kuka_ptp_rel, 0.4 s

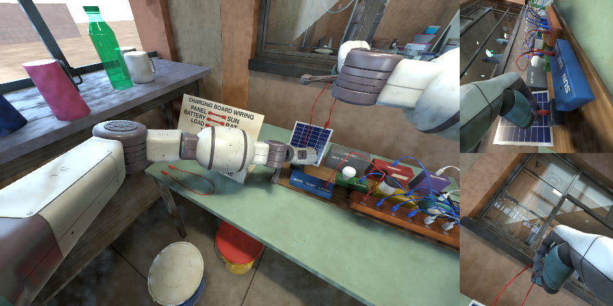R joints 129 55 -93 122 14 -88 89, 816 -249 415, 68 -25 -69, 65 -23 72, 0, tips 23 47 134, 28 63 136, 9 55 80. L joints 106 19 -99 92 13 -26 18, 820 -226 74, 75 -16 -65, 2 98 -22, 0, tips 19 -49 152, 25 -69 155, 9 -56 79. Torso joints 405. Base. Camera 230 12 584, 75 10 -66, 14 -99 0

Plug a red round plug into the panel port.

L: PTP_REL {A1 0.23, A2 -0.03, A3 0.01, A4 0.24, A5 0.24, A6 -0.24, A7 -0.03}
L: GRIP(0.6)
